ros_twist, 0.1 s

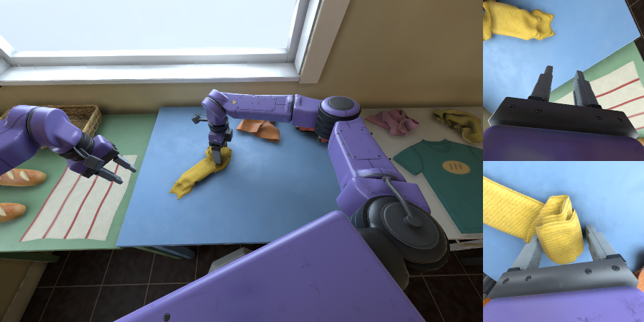R 524 -121 852, -13 9 -99, 80 -58 -15, 77. L 490 185 963, -10 -25 -96, -34 92 -20, 39. Base. Head -24 57. Camera 114 -28 1432, 49 -22 -84, -41 -91 0

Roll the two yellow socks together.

right_twist: {linear: {x: 0.000, y: 0.000, z: 0.000}, angular: {x: 0.00, y: 0.00, z: 0.00}}
right_gripper: {position: 0.077}
left_twist: {linear: {x: 0.000, y: 0.000, z: 0.000}, angular: {x: 0.00, y: 0.00, z: 0.00}}
left_gripper: {position: 0.039}
cmd_vel: {linear: {x: 0.000, y: 0.000}, angular: {z: 0.00}}
head: {pan: 0.00, tilt: 0.00}
